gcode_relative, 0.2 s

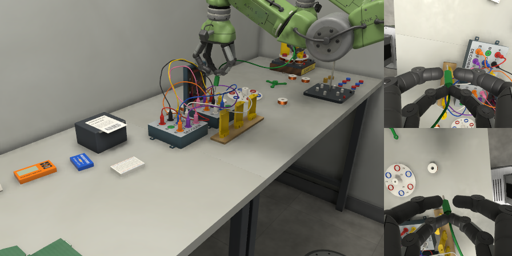R 398 -192 257, 9 -16 -98, -98 15 -11, 12, tips 18 -14 131, 18 14 130, -18 6 145, -18 -6 143. L 443 233 256, 5 -3 -100, 99 15 5, 12, tips 18 14 131, 18 -14 130, -18 -5 143, -18 8 145. Base. Camera -140 1025 560, 58 -69 -43, -76 -65 0

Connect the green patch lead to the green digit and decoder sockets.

T1 G91 G1 X14.4 Y6.1 Z9.3 A7.3 B0.5 C-3.4 S11.6
T2 G91 G1 X5.0 Y6.9 Z7.4 A-3.9 B-1.3 C2.2 S12.0
